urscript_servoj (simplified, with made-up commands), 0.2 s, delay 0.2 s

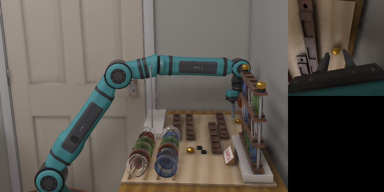R joints -21 30 63 0 86 83, 897 321 49, 1 0 -100, 88 48 0, 42. Camera 1047 -1423 560, -32 92 -23, 95 33 -3
servoj([-0.3677, 0.5323, 1.1038, -0.0042, 1.4955, 1.4427])
rq_move(158)

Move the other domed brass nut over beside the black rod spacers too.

servoj([-0.3682, 0.5324, 1.1482, -0.0045, 1.4502, 1.4435])
